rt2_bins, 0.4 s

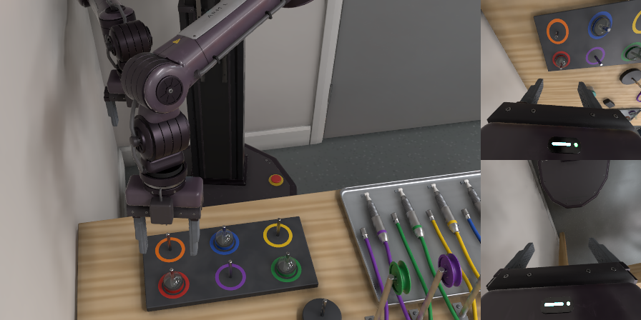R 284 -119 41, 0 0 -100, 0 100 0, 110. L 661 -7 133, 26 0 -97, 0 100 0, 70. Camera 1213 136 947, -67 -3 -74, -5 100 0

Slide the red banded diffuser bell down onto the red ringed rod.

1 128 128 128 128 128 128 0 128 128 128 128 128 128 93
